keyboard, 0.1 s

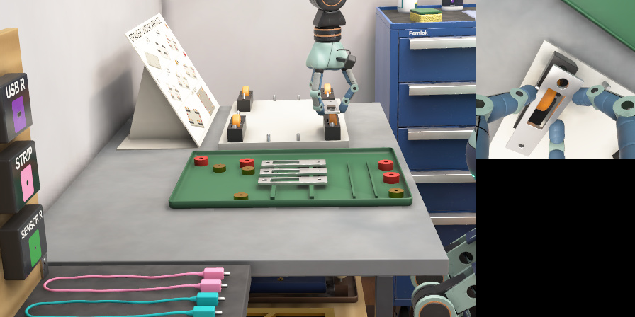R 184 395 1735, 0 100 1, -100 0 7, 41, tips 0 -31 146, 23 15 145, -23 15 145. Base. Camera 1238, -1 28 96, 100 4 0

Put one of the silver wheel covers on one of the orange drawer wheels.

> f2 x15
